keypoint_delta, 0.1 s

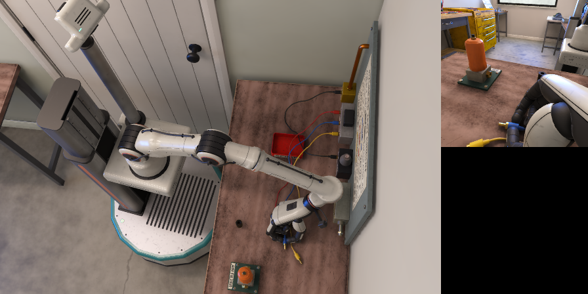R 37 1739 348, -8 86 -51, -99 0 15, 0, tips 25 50 155, 26 80 157, 9 62 105, -14 57 94, -30 55 85. Base. Camera 1739, -11 92 39, 99 11 0

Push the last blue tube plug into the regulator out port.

R500501500500500500500500500t503518490i504482490m500499495r500500496l501501496 B500500500
